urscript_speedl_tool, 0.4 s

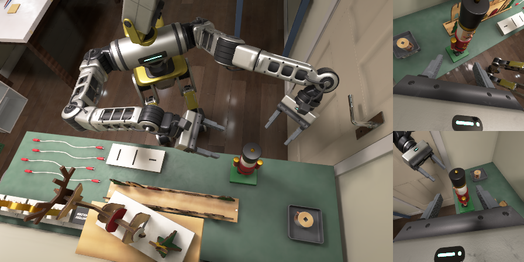R 3 618 242, 86 47 -19, -21 0 -98, 80. L 206 688 293, -50 75 -43, -65 0 76, 72. Base. Camera 941, -9 91 41, 100 10 0

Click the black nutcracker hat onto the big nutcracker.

halt
